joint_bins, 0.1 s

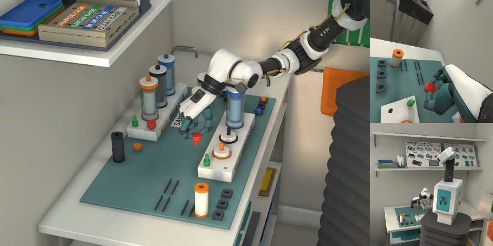R joints -9 41 120 29 -67 22, 416 -365 966, 2 1 -100, 100 -2 2, 14, tips 18 26 107, 18 65 108, 7 45 63, -10 42 56, -22 42 51. Torso joints 456. Base. Camera 1228 858 1889, -46 -72 -51, -84 54 -1

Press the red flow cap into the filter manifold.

120 111 132 107 126 134 0 128 128 128 128 128 128 128 128 128 128 128 128 128 128 128 128 128 128 128
